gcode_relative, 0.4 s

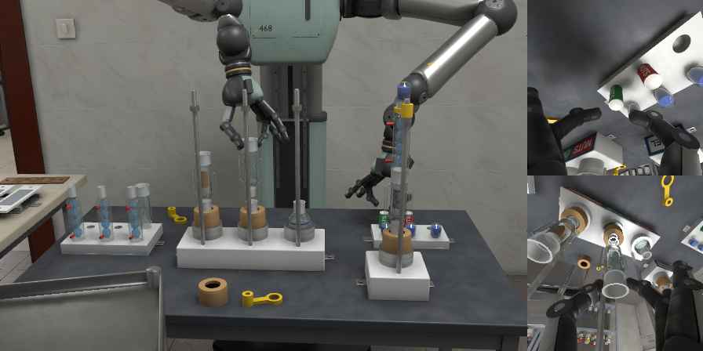R 523 -61 286, 30 16 -94, -48 88 0, 27, tips 0 -23 144, 23 86 142, 0 22 146, -23 79 144. L 390 259 74, 14 -14 -98, 71 71 0, 35, tips 0 27 129, 23 -102 129, 0 -25 130, -23 -102 129. Base. Camera 1784 105 611, -95 -10 -31, -10 99 -3

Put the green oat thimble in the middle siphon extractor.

T1 G91 G1 X0.5 Y-1.3 Z-15.3 A0.2 B0.3 C-1.8 S12.0
T2 G91 G1 X0.3 Y0.4 Z-20.0 A0.0 B0.0 C0.0 S35.3
